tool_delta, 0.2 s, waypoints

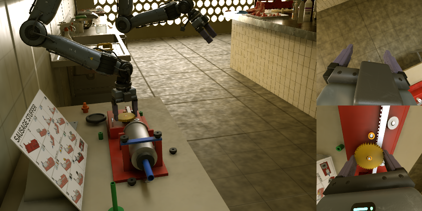R -162 548 1285, -1 100 0, 90 1 44, 77. L 265 296 1679, 63 77 -15, -35 10 -93, 94. Base. Camera 643, -1 37 93, 100 4 0

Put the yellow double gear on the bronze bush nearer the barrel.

R500500501500500500510 B500500500
